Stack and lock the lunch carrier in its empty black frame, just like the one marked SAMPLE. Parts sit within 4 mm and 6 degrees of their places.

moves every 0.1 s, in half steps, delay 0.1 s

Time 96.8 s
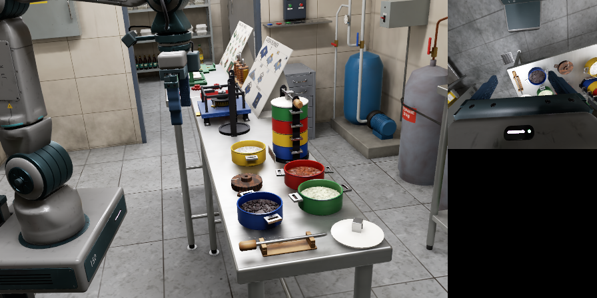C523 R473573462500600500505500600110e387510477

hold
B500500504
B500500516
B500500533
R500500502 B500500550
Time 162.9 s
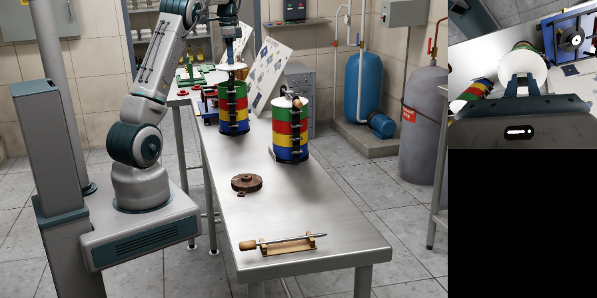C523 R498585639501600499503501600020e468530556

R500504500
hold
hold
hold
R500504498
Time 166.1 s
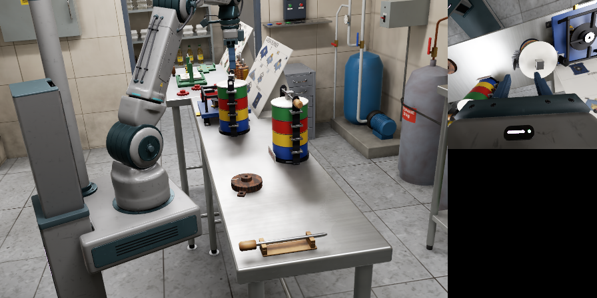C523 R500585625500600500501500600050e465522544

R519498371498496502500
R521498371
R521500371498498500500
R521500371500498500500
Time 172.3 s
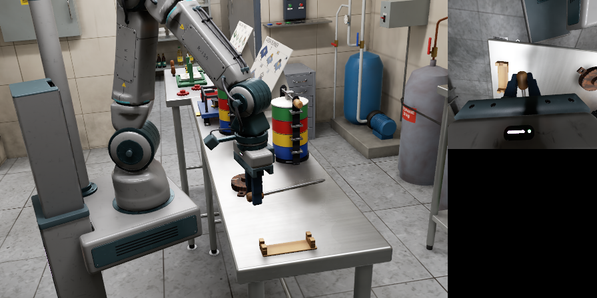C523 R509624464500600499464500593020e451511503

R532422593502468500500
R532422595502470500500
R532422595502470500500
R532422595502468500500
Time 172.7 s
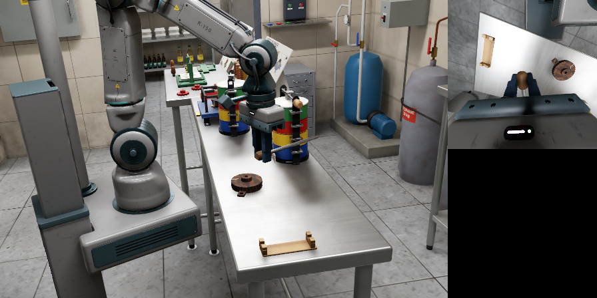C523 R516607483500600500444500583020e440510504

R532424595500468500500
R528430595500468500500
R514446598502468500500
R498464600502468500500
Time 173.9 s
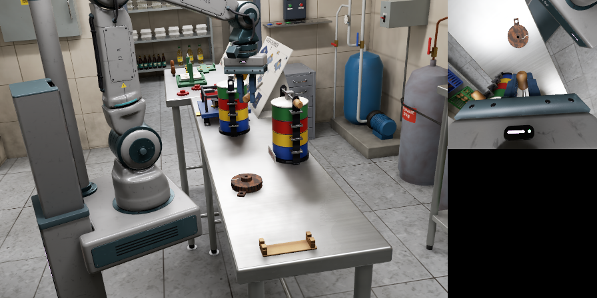C523 R508594547500600499404500528020e435510507

R452526599502472500500
R460522585502476500500
R471516561502482500500
R483508538502490500500
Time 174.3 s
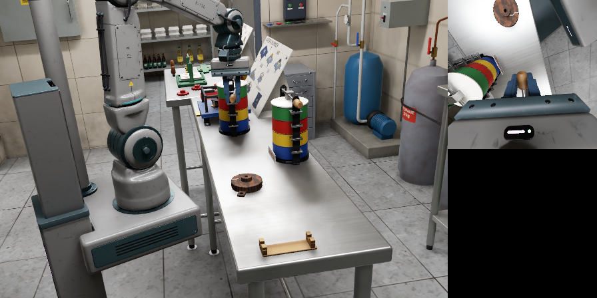C523 R498600568500600499400500509020e438510511

R492504518
R498500506500498500500
hold
hold
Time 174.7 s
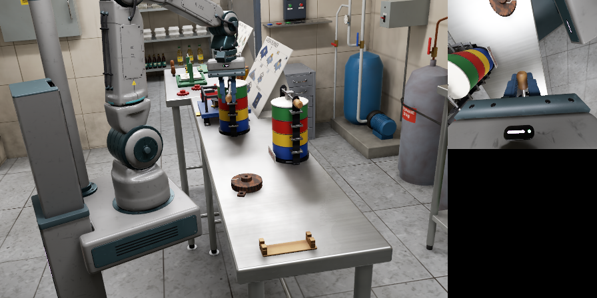C523 R495601573500600500400500504020e440510513

R500500498
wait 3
R500500502
R500500506
R500500512
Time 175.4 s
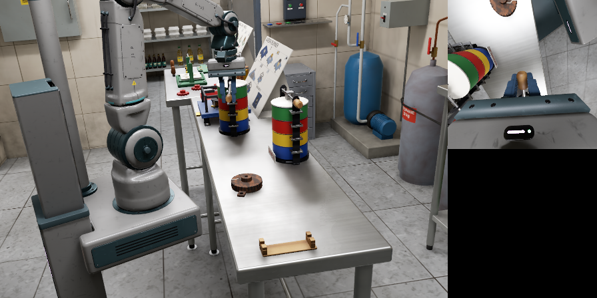C523 R496601573500600500400500504020e440510513

R500500518
R501500522
R501500526502500500500
R501500530
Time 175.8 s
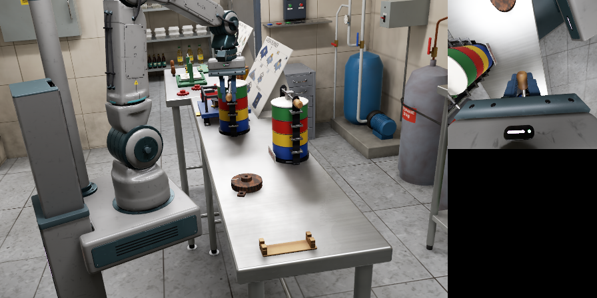C523 R496601577500600500400500504020e442510515

R501500536
R503500542
R503500546
R503498550
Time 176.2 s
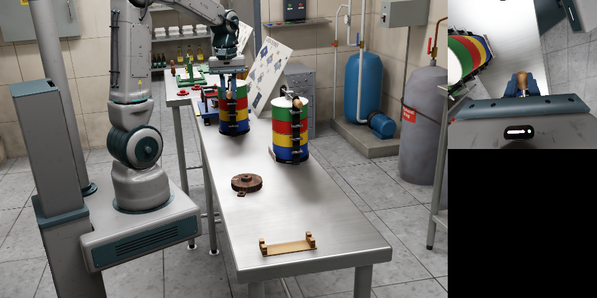C523 R496601585500600500400500504020e446511519

R501498552
R501500554
R501500554
R503500552
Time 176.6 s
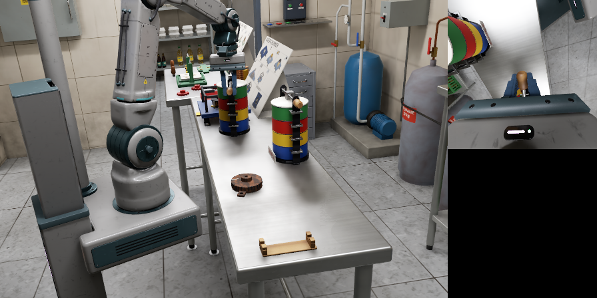C523 R496601596500600500400500503020e451513525

R503500550
R501500546
R501500542
R501500536
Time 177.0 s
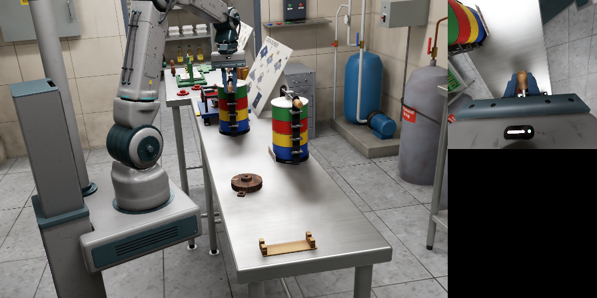C523 R497601606500600500400500504020e456515532

R501498532
R501498528
R501498524
R503500522
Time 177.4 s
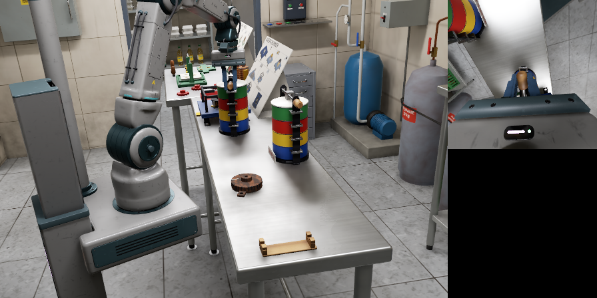C523 R497601612500600500400500504020e459517536

R502500518
R500500516
R500500512
R500500508
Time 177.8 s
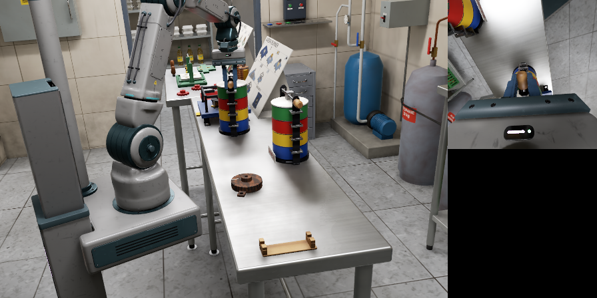C523 R497601616500600500400500503020e460519539

R500498504
R500498502
hold
hold
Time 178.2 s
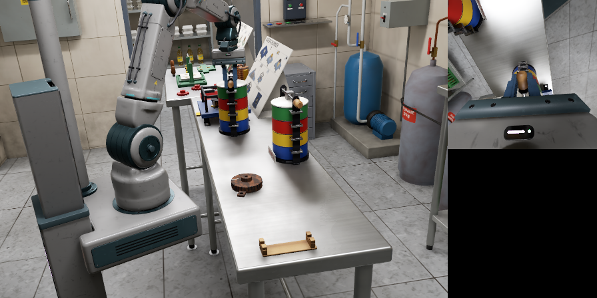C523 R497601617500600500400500504020e461519540

hold
R500500498500500500527
hold
hold
R500500500
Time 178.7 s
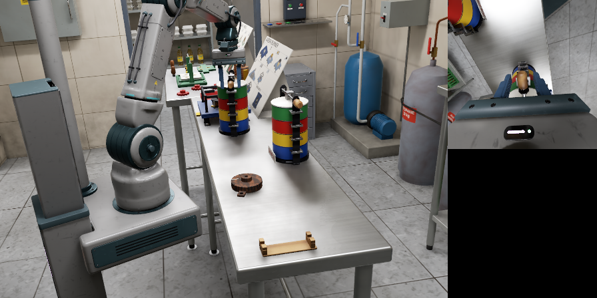C523 R497601617500600500400500504047e461519540

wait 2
R500492500
R500482500500500500503
R500468496
R500454490500500500515
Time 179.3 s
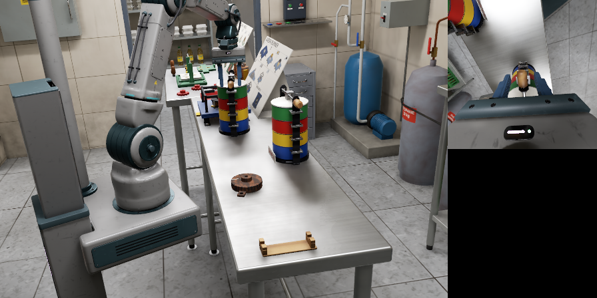C523 R497599617500600500400500504050e460519540

R500440480
R499432470500500500517
R499434464
R499444464500500500506
